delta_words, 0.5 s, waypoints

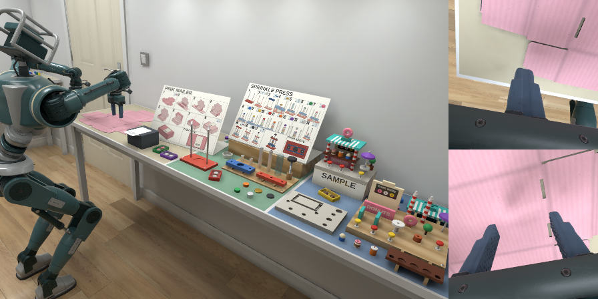R -601 539 1720, 0 100 1, 78 0 -63, 64. L -854 530 1782, 0 100 0, 78 0 -62, 0. Base. Camera 600, 3 39 92, 100 -7 0

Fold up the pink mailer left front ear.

R left 8 down 63 away 12 ccw 1 L right 1 down 62 away 11 tipaway 0 B500500500
